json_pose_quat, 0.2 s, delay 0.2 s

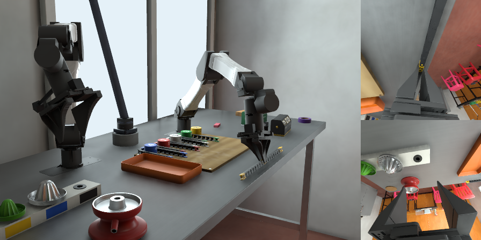R 262 -448 154, 48 7 -87, -16 99 -1, 75. L 538 86 10, 23 -20 -95, 97 7 22, 9. Camera 1040 -1027 388, -59 78 -20, 80 60 1
{"right": {"position": [0.262, -0.448, 0.154], "rotation": [0.251, -0.077, 0.965, 0.016], "gripper": 0.075}, "left": {"position": [0.538, 0.086, 0.010], "rotation": [0.155, 0.682, 0.714, 0.007], "gripper": 0.009}}

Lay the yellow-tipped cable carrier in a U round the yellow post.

{"left": {"position": [0.502, 0.093, 0.047], "rotation": [0.122, 0.643, 0.756, -0.032], "gripper": 0.000}}
